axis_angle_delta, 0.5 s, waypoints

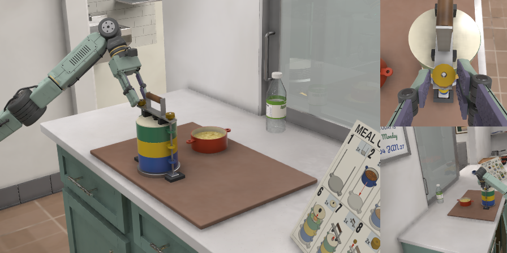R 887 -18 1259, 45 -44 -78, -70 -72 0, 31. Base. Camera 1318 -1709 1819, -15 92 -36, 99 15 -3

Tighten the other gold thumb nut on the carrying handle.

position: -0.2 -0.6 0.0; rotation: 0.00 0.00 1.00 36.9
base: 0.0 0.0 0.0
